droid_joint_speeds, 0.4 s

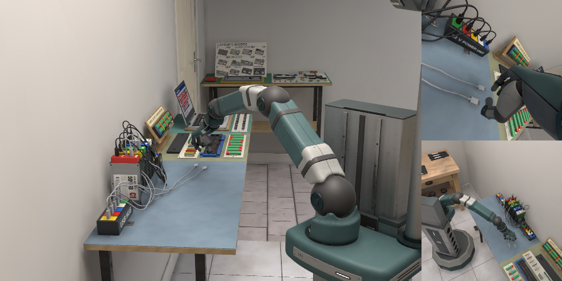R joints 103 47 63 30 -19, -108 -724 72, -21 -4 -98, 4 -100 3, 10, tips 18 29 106, 18 65 108, 7 43 74. Torso joints 494. Base. Camera 1084 701 681, -63 -72 -29, -75 66 -2

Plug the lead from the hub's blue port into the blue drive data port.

[0.00, 0.08, -0.07, 0.04, -0.14, 0.89, 0.000, 0.000, 0.000, 0.000, 0.000, 0.000, 0.000, 0.000, 0.000, 0.000, 0.000, 0.000, 0.000]
